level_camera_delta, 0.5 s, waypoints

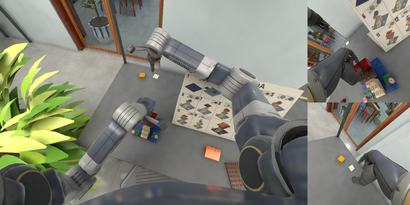R -10 487 517, 1 100 -1, -11 1 99, 33, tips 15 14 124, 15 80 126, 7 43 74, -10 41 66, -21 39 60. L -19 556 264, 0 100 2, -38 2 -93, 9, tips 18 -29 107, 18 -63 108, 6 -44 65, -10 -42 58, -22 -41 52. Base. Camera 643, 0 86 51, 100 0 0

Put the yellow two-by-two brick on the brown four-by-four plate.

R436580558502514500501t500500500i500499500m500500500r500500500l501500500 L459482519500500500503t500502500i500497500m500501509r500500504l500501504 B500500500
